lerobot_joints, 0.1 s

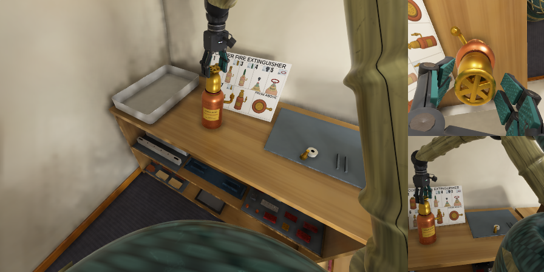R joints 140 -15 20 75 -2 -63 163, 817 110 304, 0 0 -100, -68 74 0, 74. Torso joints 569. Camera 127 16 656, 66 13 -74, 20 -98 0
{"j1.pos": 140.5, "j2.pos": -14.5, "j3.pos": 19.8, "j4.pos": 75.4, "j5.pos": -2.1, "j6.pos": -62.9, "j7.pos": 162.7, "grip.pos": 66, "t1.pos": 569.5}

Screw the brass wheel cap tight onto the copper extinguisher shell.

{"j1.pos": 139.2, "j2.pos": -11.3, "j3.pos": 24.2, "j4.pos": 75.4, "j5.pos": -8.5, "j6.pos": -63.3, "j7.pos": 146.3, "grip.pos": 66, "t1.pos": 568.7}
